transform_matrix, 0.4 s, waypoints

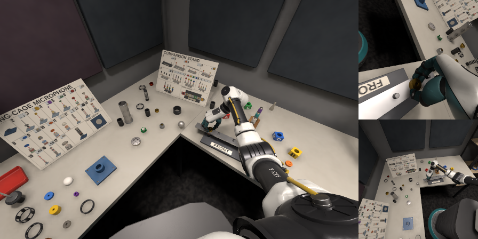R 502 -352 85, 0 -1 -100, 22 98 -1, 21, tips 15 29 124, 24 64 125, 6 64 125, -10 40 60, -21 39 54. Base. Head -18 48. Camera 69 -29 736, 63 -20 -75, -31 -95 0
matrix: -0.975 0.222 -0.001 0.502 0.222 0.975 -0.011 -0.352 -0.001 -0.011 -1.000 0.085; gripper: 0.021; thumb: 0.015 0.029 0.124; index: 0.024 0.064 0.125; middle: 0.006 0.064 0.125; ring: -0.010 0.040 0.060; little: -0.021 0.039 0.054
base: 0.000 0.000 0.000
head: -0.315 0.839

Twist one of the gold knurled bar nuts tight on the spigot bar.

matrix: -0.494 0.869 -0.001 0.501 0.869 0.494 -0.004 -0.352 -0.003 -0.003 -1.000 0.085; gripper: 0.005; thumb: 0.016 0.043 0.120; index: 0.023 0.056 0.123; middle: 0.006 0.057 0.123; ring: -0.010 0.041 0.057; little: -0.021 0.041 0.051
